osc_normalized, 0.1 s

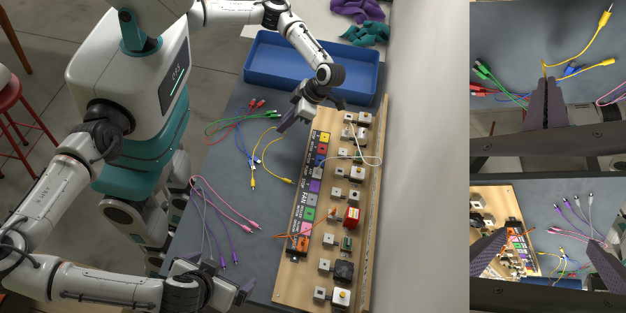R 373 -378 211, 12 56 -82, -98 21 0, 128. L 409 151 120, -43 -5 -90, 10 -99 0, 2. Base. Camera 484 -726 1124, -15 58 -80, 97 26 1

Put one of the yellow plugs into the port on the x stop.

[0.000, 0.000, 0.000, 0.000, 0.000, 0.000, -1.00, 0.001, 0.121, -0.126, 0.001, -0.003, -0.085, 1.00, 0.000, 0.000, 0.000]
